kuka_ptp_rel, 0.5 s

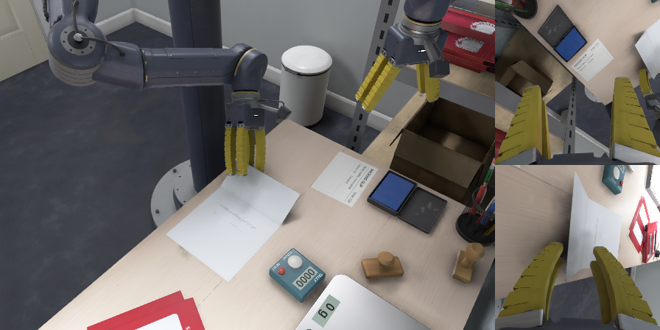R joints 58 9 -105 99 55 -116 96, 540 17 760, 64 -16 -75, 49 -67 56, 51. L joints 66 47 -68 99 115 -119 88, 593 312 943, 0 0 -100, 0 -100 0, 110. Camera 1158 -138 1434, -68 17 -71, 25 97 0

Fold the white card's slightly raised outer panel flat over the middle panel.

R: GRIP(0.0)
